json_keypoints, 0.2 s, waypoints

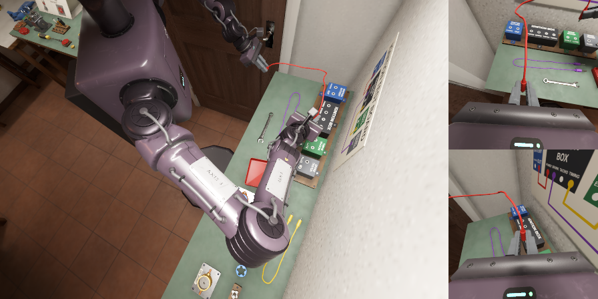R 554 -132 1050, 72 49 -49, 56 -83 0, 10. L 451 164 1048, 53 -35 -77, -56 -83 0, 10. Base. Camera 237 -478 1759, -6 40 -91, 96 -22 -16
{"right": {"points": [467.7, -191.2, 1108.7, 545.5, -119.5, 1050.2, 562.6, -144.4, 1050.1]}, "left": {"points": [387.3, 206.3, 1140.2, 442.2, 151.3, 1047.5, 459.1, 176.3, 1047.6]}, "base": [0.0, 0.0, 0.000]}

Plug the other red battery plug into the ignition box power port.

{"right": {"points": [467.7, -191.1, 1108.7, 548.4, -123.6, 1050.2, 559.7, -140.1, 1050.2]}, "left": {"points": [405.4, 193.0, 1132.7, 468.0, 143.5, 1042.5, 478.6, 160.5, 1042.8]}}
